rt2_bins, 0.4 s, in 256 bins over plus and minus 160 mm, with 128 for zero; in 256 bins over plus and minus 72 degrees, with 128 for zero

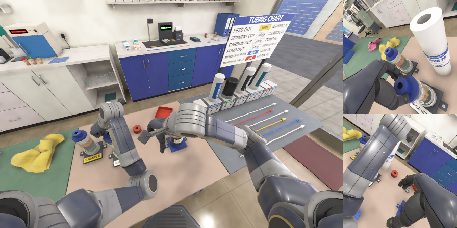R 358 60 1191, -9 16 -98, 85 52 1, 83, tips 15 -2 125, 23 96 125, 6 96 125, -10 40 66, -21 39 60. L 456 331 1086, 0 0 -100, -20 -98 0, 34, tips 15 -21 124, 24 -70 126, 6 -70 126, -10 -43 56, -22 -42 51. Base. Head 0 46. Camera 115 0 1593, 70 0 -72, 0 -100 0

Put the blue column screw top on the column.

0 128 128 128 128 128 128 34 128 128 128 128 128 128 128 128 128 128 128 128 128 128 128 128 128 116 128 128 128 204 127 128 128 128 128 128 128 128 128 128 128 128 128 128 128 128 128 128 128 128
